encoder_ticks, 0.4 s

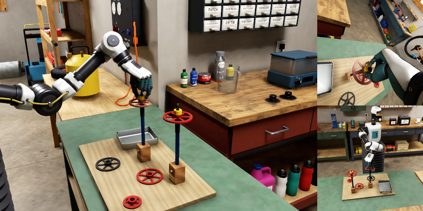R joints 63 -8 64 -34 -99 42, 655 -240 301, -1 0 -100, 66 -75 -1, 11, tips 16 28 124, 15 65 125, 6 44 67, -10 40 59, -21 40 53. Torso joints 332. Base. Camera 129 -1136 650, 52 78 -35, 83 -56 -1
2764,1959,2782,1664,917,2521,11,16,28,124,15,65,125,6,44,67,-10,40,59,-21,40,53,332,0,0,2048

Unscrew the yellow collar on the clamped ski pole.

2725,2074,2945,2092,925,2018,0,17,47,118,18,46,119,6,45,63,-10,42,56,-21,41,52,332,0,0,2048
